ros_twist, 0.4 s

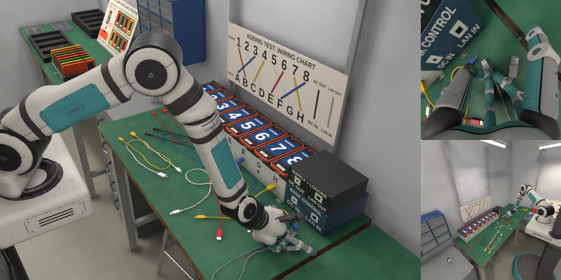R 634 -261 15, 64 -6 -77, -76 7 -64, 3, tips 0 -9 143, 89 -29 145, 8 6 143, -8 6 143, -89 -29 145. Base. Camera 74 -789 861, 42 71 -57, 86 -52 -1

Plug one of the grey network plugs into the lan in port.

twist: {linear: {x: 0.000, y: -0.002, z: 0.025}, angular: {x: 0.00, y: 0.00, z: 0.00}}
gripper: {position: 0.003}
thumb: {thumb_x: 0.000, thumb_y: 0.000, thumb_z: 0.002}
index: {index_x: 0.016, index_y: -0.005, index_z: -0.008}
middle: {middle_x: 0.002, middle_y: 0.000, middle_z: 0.003}
ring: {ring_x: -0.001, ring_y: 0.000, ring_z: 0.000}
little: {little_x: -0.015, little_y: -0.006, little_z: -0.006}
cmd_vel: {linear: {x: 0.000, y: 0.000}, angular: {z: 0.000}}
